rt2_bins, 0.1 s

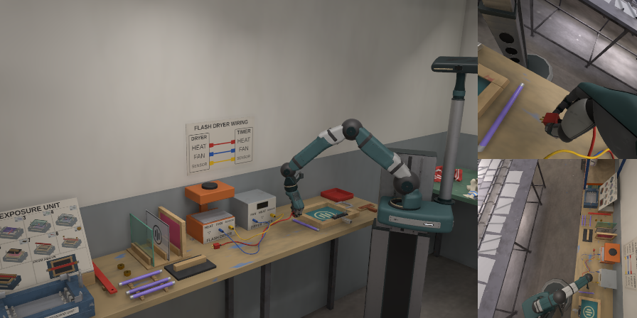R 62 -502 114, -44 -26 -86, 55 67 -49, 8, tips 16 30 124, 15 62 125, 7 44 63. Base. Camera 2065 -20 936, -90 -35 -26, -37 93 1

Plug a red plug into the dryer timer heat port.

0 129 118 128 107 127 141 255 128 128 128 128 128 128 128 128 128 128 128 128
